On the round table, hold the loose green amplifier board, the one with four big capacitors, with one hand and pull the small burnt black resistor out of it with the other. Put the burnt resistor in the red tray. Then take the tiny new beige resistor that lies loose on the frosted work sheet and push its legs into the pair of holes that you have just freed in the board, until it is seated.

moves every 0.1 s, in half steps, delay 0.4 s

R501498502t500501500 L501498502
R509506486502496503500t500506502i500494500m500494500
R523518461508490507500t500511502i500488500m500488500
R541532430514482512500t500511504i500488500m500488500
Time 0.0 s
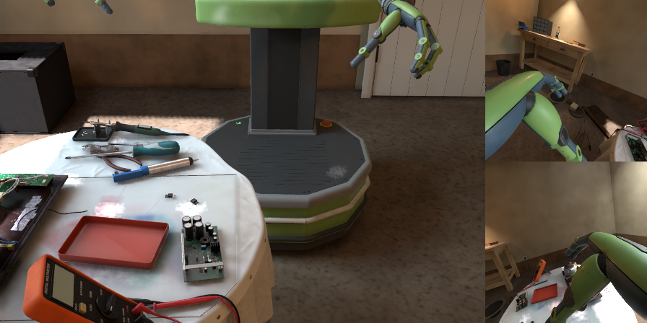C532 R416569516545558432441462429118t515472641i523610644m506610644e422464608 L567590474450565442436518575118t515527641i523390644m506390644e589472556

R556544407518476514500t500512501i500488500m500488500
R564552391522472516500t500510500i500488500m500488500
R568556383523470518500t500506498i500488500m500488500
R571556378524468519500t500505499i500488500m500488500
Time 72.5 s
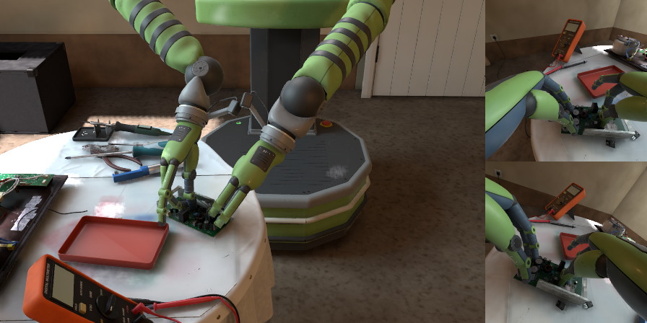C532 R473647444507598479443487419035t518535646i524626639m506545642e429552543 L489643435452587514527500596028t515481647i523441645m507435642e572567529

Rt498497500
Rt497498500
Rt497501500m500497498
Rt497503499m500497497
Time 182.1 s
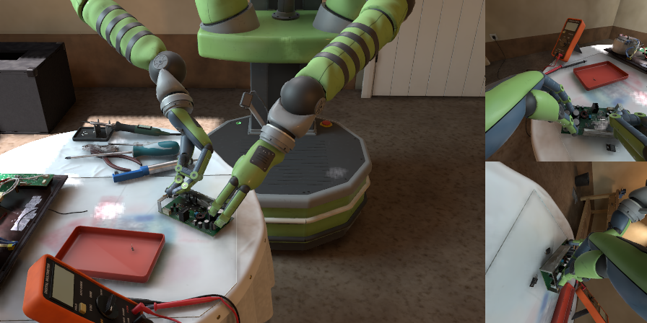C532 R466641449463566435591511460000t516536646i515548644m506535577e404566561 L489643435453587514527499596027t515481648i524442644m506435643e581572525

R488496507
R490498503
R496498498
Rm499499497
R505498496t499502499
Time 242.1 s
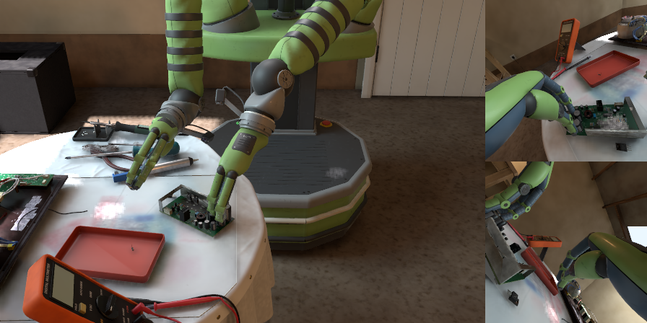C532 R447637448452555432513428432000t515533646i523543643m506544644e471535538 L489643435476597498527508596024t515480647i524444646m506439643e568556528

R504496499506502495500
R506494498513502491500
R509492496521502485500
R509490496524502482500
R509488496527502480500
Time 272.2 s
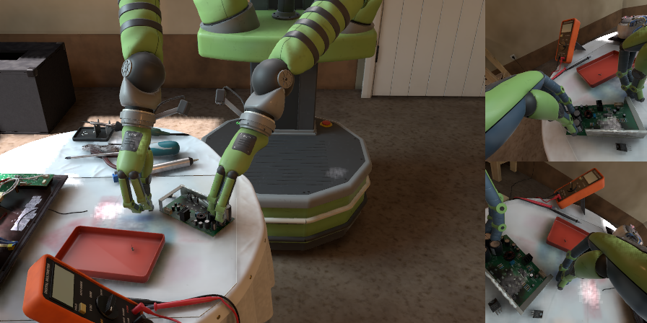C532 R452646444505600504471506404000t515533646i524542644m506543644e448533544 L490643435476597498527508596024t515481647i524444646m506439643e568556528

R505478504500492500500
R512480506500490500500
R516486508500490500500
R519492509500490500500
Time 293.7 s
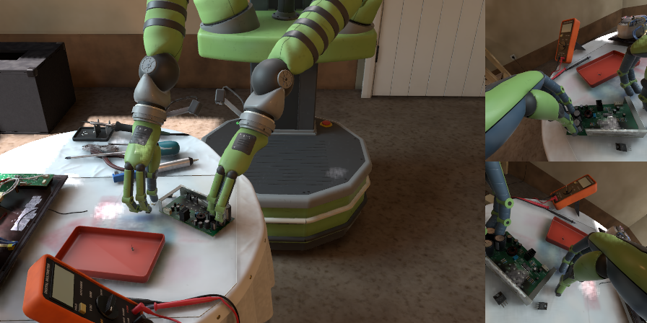C532 R453647447498600497466497406025t515521647i524561644m506561644e470527542 L489643435476597498527508596024t515481647i524445646m506439643e568555529

R500498497
R500498497
R498498497
hold
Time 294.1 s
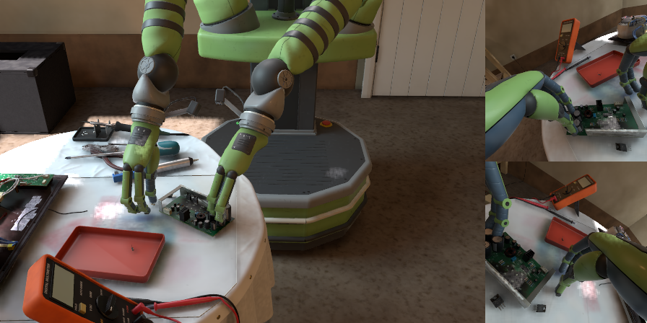C532 R453647446498600497466497406025t515521647i524561644m506561644e469527542 L489643435476597498527508596024t515481647i524445646m506439643e568555529

R498498497
R500498497
R500498497
R500498497
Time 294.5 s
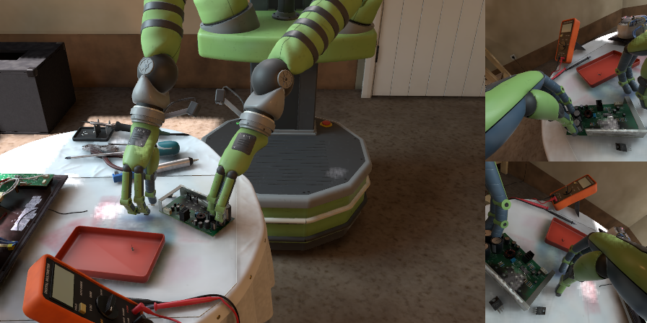C532 R452647445498600497466497406025t515521647i524561644m506561644e467528542 L489643435476597498527508596024t515481647i524445646m506439643e568555529

R498498497
R498498497
hold
hold
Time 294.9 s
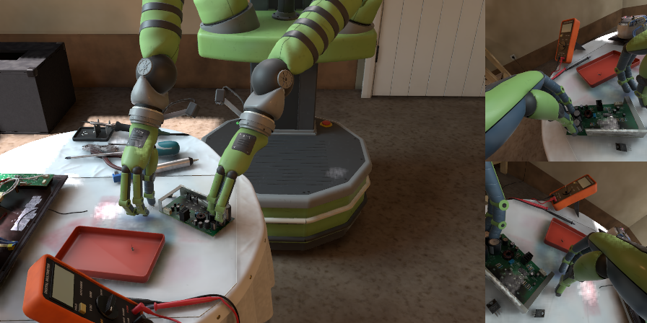C532 R452647444498600497466497406025t515521647i524561644m506561644e466528542 L489643435476597498527508596024t515481647i524445646m506439643e568555529

R500498500
hold
hold
hold
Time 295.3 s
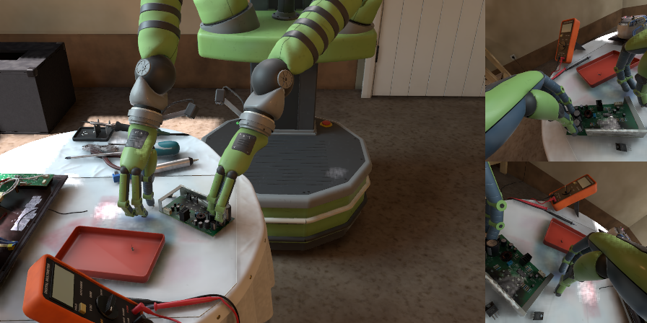C532 R452647444498600497466497406025t515521647i524561644m506561644e465529542 L489643435476597498527508596024t515481647i524445646m506439643e568555529

hold
hold
hold
hold
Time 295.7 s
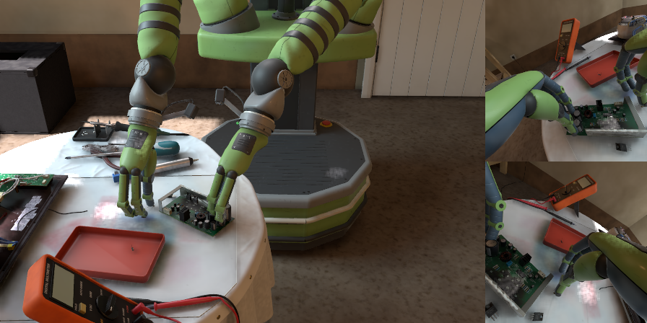C532 R452647444498600497466497406025t515521647i524561644m506561644e465529542 L489643435476597498527508596024t515481647i524445646m506439643e568555529

hold
hold
hold
hold
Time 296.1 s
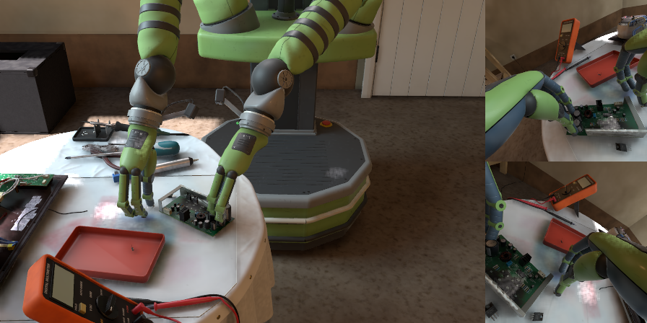C532 R452647444498600497466497406025t515521647i524561644m506561644e465529542 L489643435476597498527508596024t515481647i524445646m506439643e568555529

hold
hold
R501492502t500505500i500495500m500496500 L502500503
R501488502i500494500m500495500 L502496503
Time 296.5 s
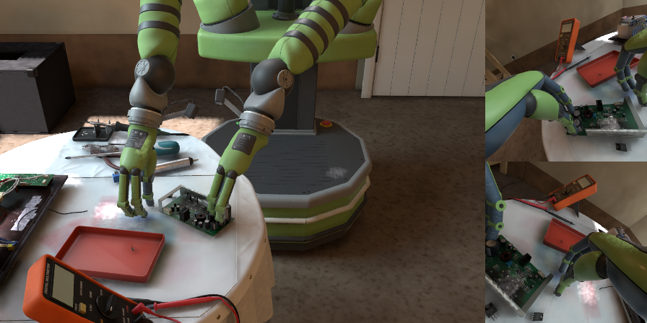C532 R452647444498600497466497406025t515521647i524561644m506561644e465529542 L489643435476597498527508596024t515481647i524445646m506439643e568555529

R502482503500494500500t500505500 L506492501
R503482508500490500500t500502500i499498499m500499500 L508488497
R504486509500484500500t500506500i499496498m500499499 L512488493
R506490511500480500500t500501500i500499500m500499500 L514490492
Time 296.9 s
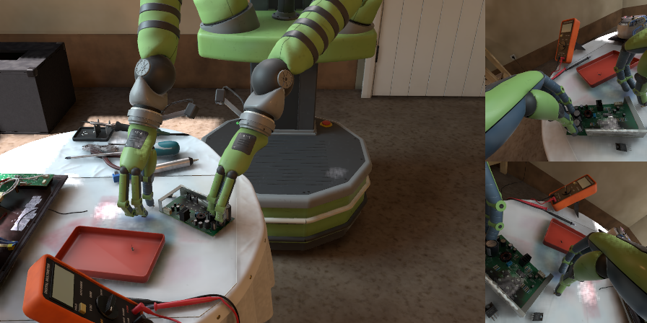C532 R452646443498600497466497406018t515525647i524557644m506558644e465529542 L490643435476597498527508596024t515481647i524445646m506439643e568555529

R505494514502476499500t500504500i500497500 L517494490
R505496514502474499500t500498500i500501501m500499501 L517496490
R505496514502472499500 L516496491
R506498515502472499500 L512496493
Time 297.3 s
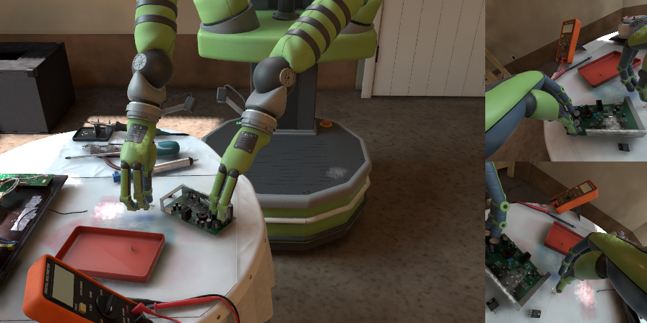C532 R452644445498600497475497403011t515529647i523554643m506556643e462526543 L491641433477597498527508596024t515481647i524445646m506439643e569555529

R506500515502474499500
R507498512500476500500
R506498511500480500500
R504498509500484500500
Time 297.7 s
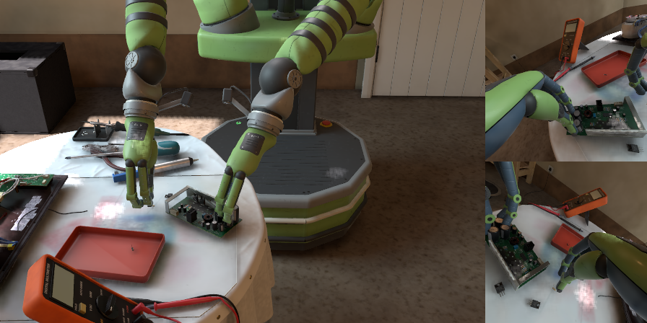C532 R453644446499600498489498401012t515528647i523554644m506555644e452526546 L493641432477597498527508596024t515481647i524445646m506439643e570556528

hold
R502496503500494500500
hold
hold
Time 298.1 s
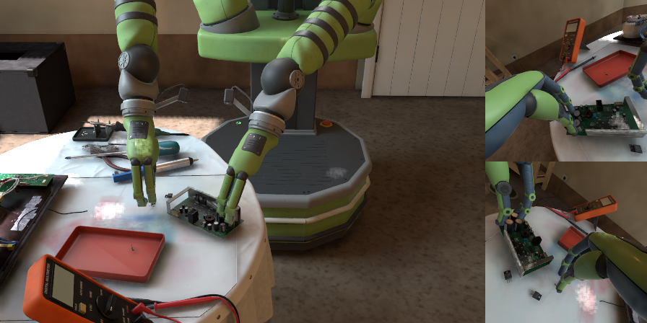C532 R454644448499600498501498400012t515528647i523554644m506555644e444527548 L494641431477597498527508596024t515481647i524445646m506439643e571556528

R502498503
hold
hold
R501498502
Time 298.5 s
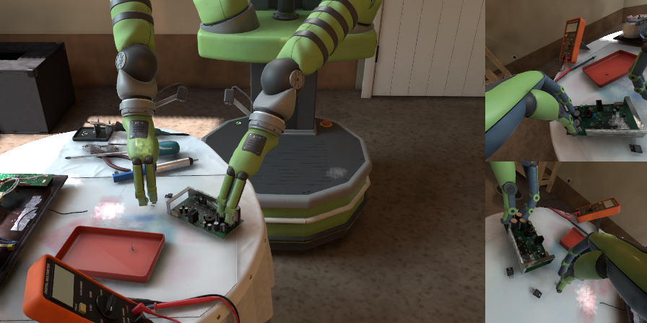C532 R454644448499600498504498400012t515528647i523554644m506555644e441528548 L494641431477597498527508596024t515481647i524445646m506439643e571556528

R501502502
R502512503
R504518502
R505520504
R504518502
R502514503
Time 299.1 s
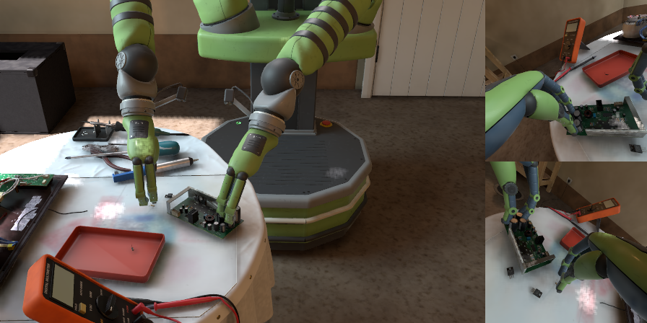C532 R454645449499600498504498400012t515528647i523554644m506555644e442528548 L494641431477597498527508596024t515481647i524445646m506439643e571556528

R502510503
R502506503
R502506503
hold
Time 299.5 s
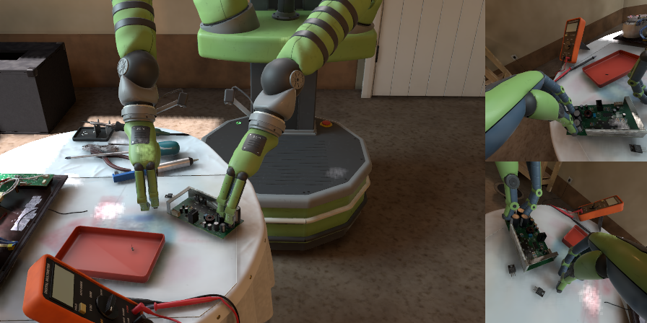C532 R454648449499600498504498400012t515528647i523554644m506555644e444530546 L494641431477597498527508596024t515481647i524445646m506439643e571556528

hold
Rt500505500i500495500m500495500
hold
Ri500495500m500494500
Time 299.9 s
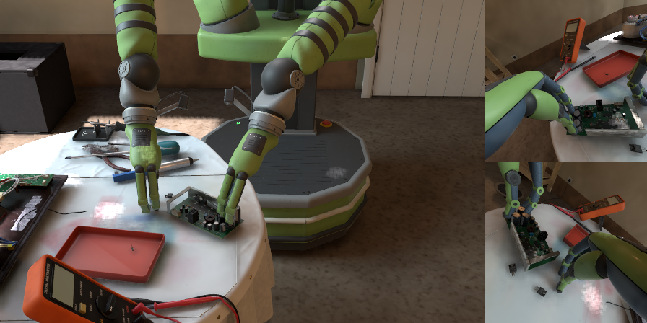C532 R454649449499600498504498400012t515527646i523554644m506555644e445530546 L494641431477597498527508596024t515481647i524445646m506439643e571556528

Rt501505500i500495500m500494500
Ri500495500m500495500
hold
hold
Rt500505500
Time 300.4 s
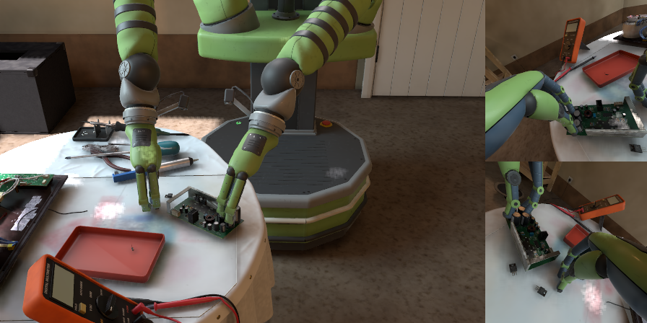C532 R454649449499600498504498400004t514529646i523548644m506548644e445530546 L494641431477597498527508596024t515481647i524445646m506439643e571556528

hold
Rt501502500m500499500
Rt501505500i499497499m500498499
Rt501509500i499495498m500497498
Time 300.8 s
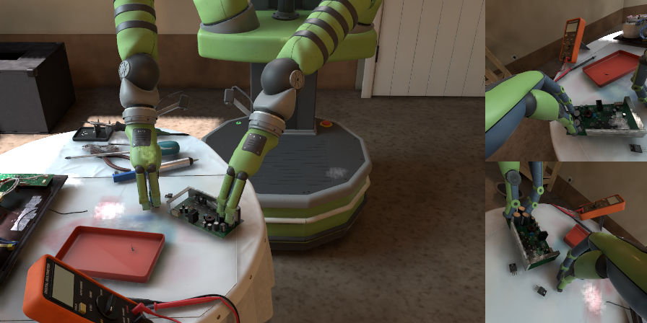C532 R454649449499600498504498400000t514529646i523544644m506545644e445530546 L494641431477597498527508596024t515481647i524445646m506439643e571557528

Rt501510500
hold
hold
hold
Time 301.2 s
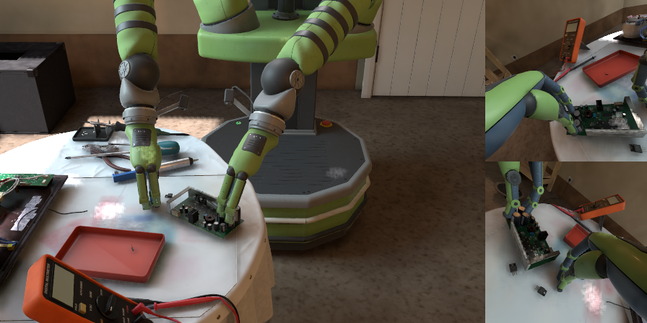C532 R454649449499600498504499400000t514530646i522542643m506543643e445530546 L494641431477597498527508596024t515481647i524445646m506439643e571557528

hold
hold
hold
hold
hold
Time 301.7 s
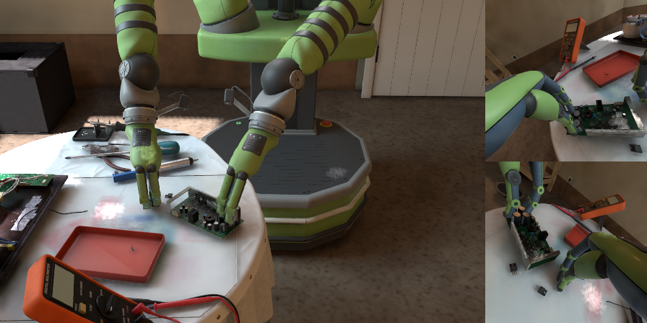C532 R454649449499600499504499400000t514530646i523542643m506543643e445530546 L494641431477597498527508596024t515481647i524445646m506439643e571557528

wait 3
R500502500
R500498500
R500494500
R501490502
R501484502
R501480502
R501482502
R501490502500498500500
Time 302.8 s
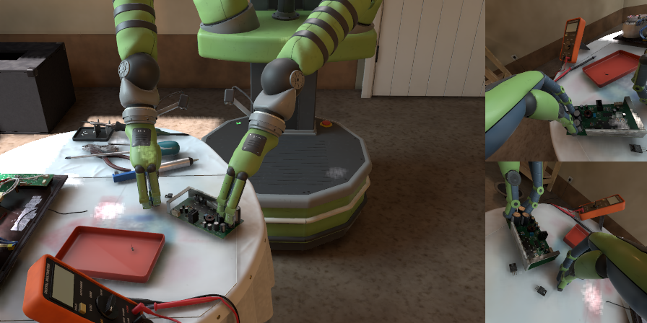C532 R454648449499600499504499400000t514532646i523542643m506543643e444530546 L494641431477597498527508596024t515481647i524445646m506439643e571556528

hold
hold
hold
Rt501504500i499498499m500499500
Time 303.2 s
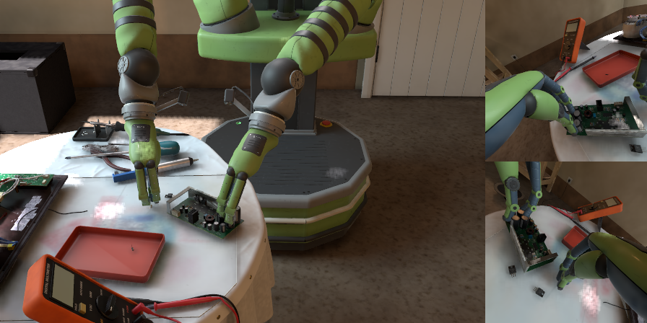C532 R454646449499600498504498400000t515533646i523543643m506543643e443528547 L494641431477597498527508596024t515481647i524445646m506439643e571556528

R502498499500502500500t501503499i500500499m500501500
R498496491498504501500t501500500i500504500m500505501
R498498484497504502500t500496500i500509500m500509500
R496498478495506504500t500495501i500510501m500510501
R495500476495506504500t500495500
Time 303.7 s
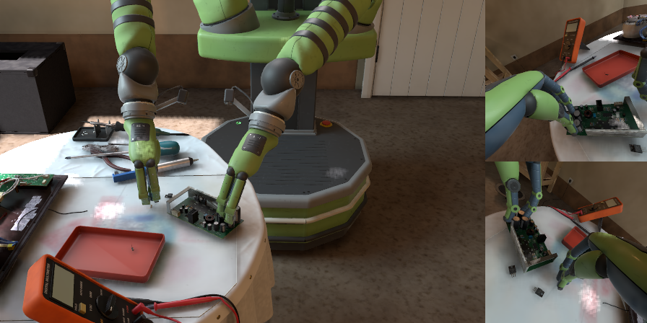C532 R454646449499600499505499400000t515533646i523543643m506543643e442529548 L494641431477597498527508596024t515481647i524445646m506439643e571556528

R495498476495506504500
R495500479495506504500i500501500m500501500
R497506485
R500508490497502502500
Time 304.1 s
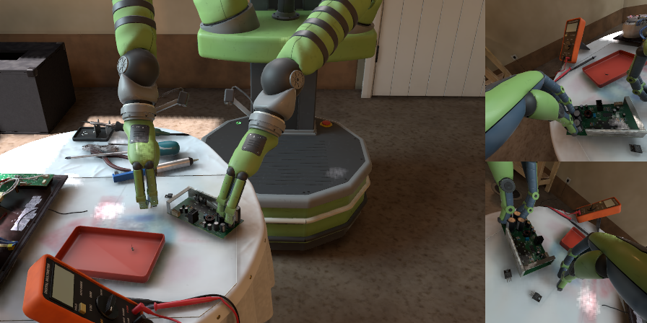C532 R454646446498600497502497400009t515529647i523553644m506553644e446530546 L494641431477597498527508596024t515481647i524445646m506439643e571556528

R500508497
R500506500
R500502503
hold
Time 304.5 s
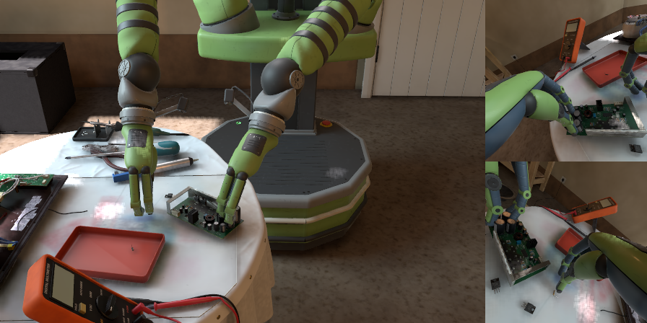C532 R453647442496600495499495400012t515527646i523555644m506555644e449531544 L494641431477597498527508596024t515481647i524445646m506439643e571556528

R496500505
R496498505
R496498505
R496498505
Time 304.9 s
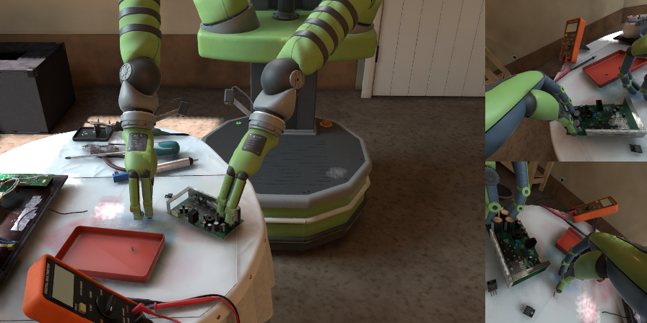C532 R452648442496600494499494400012t515527646i523555644m506555644e451532543 L494641431477597498527508596024t515481647i524445646m506439643e571556528

hold
R496498505
hold
R498498507
